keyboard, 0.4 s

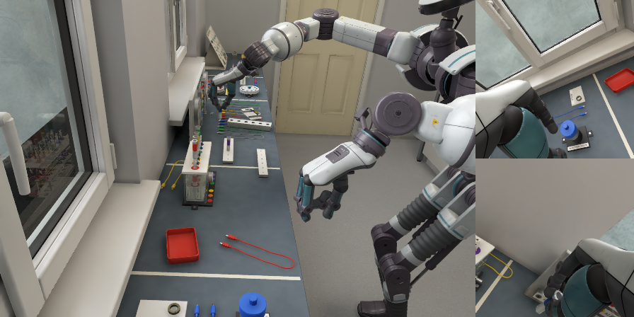R -48 541 1459, -10 99 8, -99 -10 8, 2, tips 22 45 153, 34 65 154, 9 70 154. L 188 469 637, 0 100 -1, 96 0 28, 15, tips 22 -34 153, 23 -83 155, 9 -54 93. Base. Camera 777, 2 48 88, 100 -4 0

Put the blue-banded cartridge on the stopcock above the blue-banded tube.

R> a29 r22 s88 x2 L> x1
